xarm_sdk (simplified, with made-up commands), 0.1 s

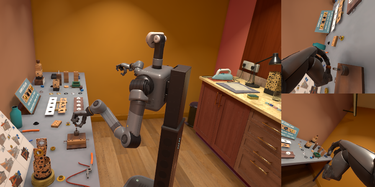R 529 -396 308, 57 -9 -82, 81 -14 57, 16, tips 17 24 108, 26 69 109, 6 44 75, -13 40 67. L 484 275 82, 19 48 -86, -98 8 -18, 1, tips 17 -32 107, 25 -55 109, 6 -44 65, -13 -42 59. Base. Camera -357 1269 809, 35 -87 -34, -91 -40 9
right.set_servo_cartesian([528.8, -396.2, 307.7, 145.1, -0.5, 80.4])
right.set_gripper_position(143)
right.move_thumb(17.4, 23.6, 107.5)
right.move_index(25.9, 68.7, 109.2)
right.move_middle(5.6, 43.8, 74.8)
right.move_ring(-13.1, 39.9, 66.7)
left.set_servo_cartesian([484.2, 274.6, 82.0, -168.3, 28.8, -89.0])
left.set_gripper_position(12)
left.move_thumb(16.7, -31.8, 107.5)
left.move_index(24.7, -55.2, 109.2)
left.move_middle(5.6, -44.0, 65.1)
left.move_ring(-13.4, -41.8, 58.5)
base.move(0.0, 0.0, 0.0)

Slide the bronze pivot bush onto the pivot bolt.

right.set_servo_cartesian([528.8, -396.4, 307.6, 145.1, -0.5, 80.4])
right.set_gripper_position(140)
right.move_thumb(17.4, 23.9, 108.2)
right.move_index(26.5, 68.7, 109.2)
right.move_middle(5.6, 44.0, 74.5)
right.move_ring(-13.3, 39.9, 66.8)
left.set_servo_cartesian([483.0, 274.2, 78.4, -167.2, 28.5, -88.5])
left.set_gripper_position(4)
left.move_thumb(17.6, -35.5, 106.3)
left.move_index(24.2, -51.5, 107.3)
left.move_middle(5.6, -44.0, 65.9)
left.move_ring(-13.3, -41.5, 58.7)
base.move(0.2, 0.0, 0.0)
